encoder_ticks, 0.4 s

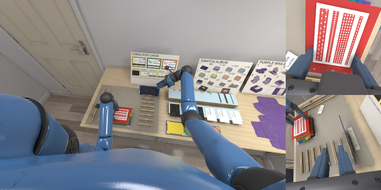R joints -5 36 66 48 -103 113, 607 -4 201, -14 71 -69, 97 -2 -22, 22. L joints 14 -7 116 0 -109 -100, 376 290 76, 0 0 -100, -100 -7 0, 87. Torso joints 730. Base. Head 11 57. Camera 99 14 843, 53 11 -84, 20 -98 0
1986,2458,2804,2590,880,3334,22,2208,1968,3370,2049,808,908,87,730,0,0,2048,2178,2699

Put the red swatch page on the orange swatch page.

2018,2480,2761,2516,914,3147,22,2210,1967,3364,2049,813,912,70,730,0,0,2048,2177,2699
